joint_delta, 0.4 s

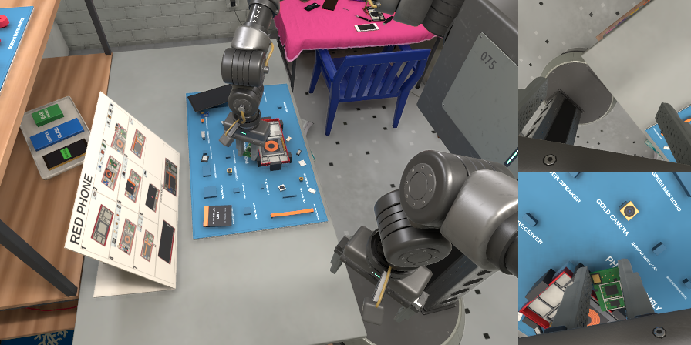R joints 95 36 -122 103 -61 -2 -81, 501 -286 56, 0 0 -100, 83 -56 0, 28. L joints 124 27 -117 133 -63 15 -132, 401 190 244, 0 0 -100, 59 -81 0, 110. Torso joints 755. Base. Camera 623 349 836, -14 -58 -80, -97 23 0

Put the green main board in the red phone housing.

R504628505579478466835493 L503501500500500503500500 T498 B500500500
